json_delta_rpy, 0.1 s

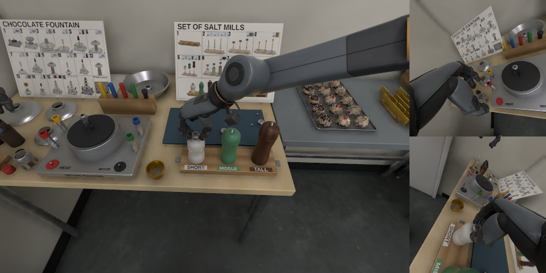R 490 26 991, 1 1 -100, 27 96 1, 19, tips 17 28 124, 25 64 124, 6 63 125, -14 43 56. L 439 445 1106, 0 1 -100, -88 -47 -1, 60, tips 16 -8 124, 27 -85 125, 6 -85 125, -13 -40 66. Base. Head 0 49. Camera 128 0 1394, 66 0 -75, 0 -100 0

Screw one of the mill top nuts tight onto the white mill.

{"right": {"rotation": {"roll": -0.3, "pitch": 0.0, "yaw": 3.9}, "grip": 0.23, "thumb": {"thumb_x": 0.0, "thumb_y": -2.1, "thumb_z": 0.2}, "index": {"index_x": 0.1, "index_y": 1.9, "index_z": 0.3}, "middle": {"middle_x": 0.0, "middle_y": 2.0, "middle_z": 0.3}}}
